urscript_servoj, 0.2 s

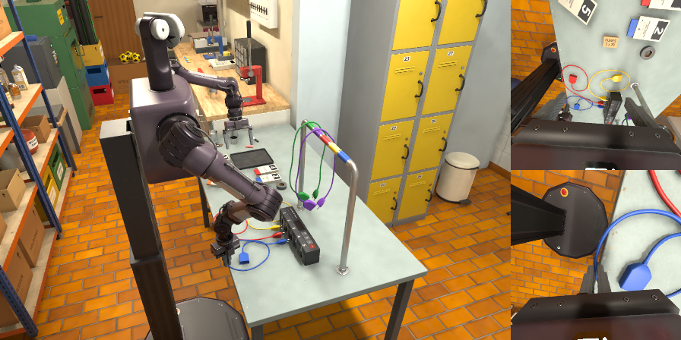R joints 47 13 -126 86 -40 -39 -129, 186 -45 772, 0 0 -100, 95 31 0, 6. L joints 63 88 -80 100 -68 17 12, 376 403 1067, 0 -37 -93, 100 1 0, 110. Torso joints 931. Base. Camera 26 -1089 1873, 23 82 -53, 96 -29 -3
servoj([0.8241, 0.2280, -2.2064, 1.5091, -0.6912, -0.6732, -2.2515]) # right
rq_move(242) # right
servoj([1.0956, 1.5334, -1.4021, 1.7398, -1.1922, 0.3042, 0.2149]) # left
rq_move(0) # left
set_torso([0.931])
set_base([0.000, 0.000, 0.0000])

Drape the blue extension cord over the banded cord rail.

rq_move(254) # right
set_base([0.000, 0.000, -0.0001])
